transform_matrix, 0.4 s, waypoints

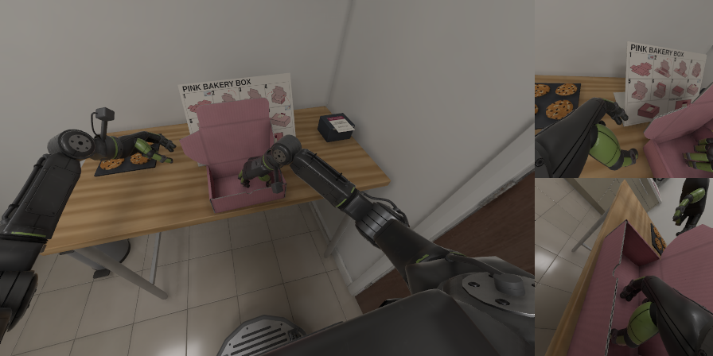R 552 -120 882, 23 -17 -96, 39 92 -7, 58, tips 15 10 125, 23 82 125, 7 84 125, -10 41 66, -22 39 59. L 644 136 1012, -8 -73 -68, -100 3 8, 53, tips 15 -13 124, 24 -81 126, 6 -81 125, -10 -40 66, -22 -39 60. Base. Head -17 48. Camera 98 -22 1422, 64 -19 -74, -29 -96 0
right matrix: -0.889 0.393 0.233 0.552 0.361 0.917 -0.169 -0.120 -0.280 -0.066 -0.958 0.882; gripper: 0.058; thumb: 0.015 0.010 0.125; index: 0.023 0.082 0.125; middle: 0.007 0.084 0.125; ring: -0.010 0.041 0.066; little: -0.022 0.039 0.059
left matrix: 0.036 -0.996 -0.077 0.644 -0.686 0.032 -0.727 0.136 0.727 0.079 -0.682 1.012; gripper: 0.053; thumb: 0.015 -0.013 0.124; index: 0.024 -0.081 0.126; middle: 0.006 -0.081 0.125; ring: -0.010 -0.040 0.066; little: -0.022 -0.039 0.060
base: 0.000 0.000 0.000
head: -0.291 0.832

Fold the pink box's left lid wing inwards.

right matrix: -0.891 0.395 0.224 0.551 0.360 0.915 -0.184 -0.122 -0.277 -0.083 -0.957 0.876; gripper: 0.060; thumb: 0.014 0.009 0.125; index: 0.024 0.086 0.126; middle: 0.007 0.085 0.125; little: -0.021 0.039 0.059
left matrix: 0.045 -0.997 -0.066 0.696 -0.644 0.022 -0.765 0.120 0.764 0.077 -0.641 1.009; index: 0.024 -0.080 0.126; little: -0.021 -0.039 0.059
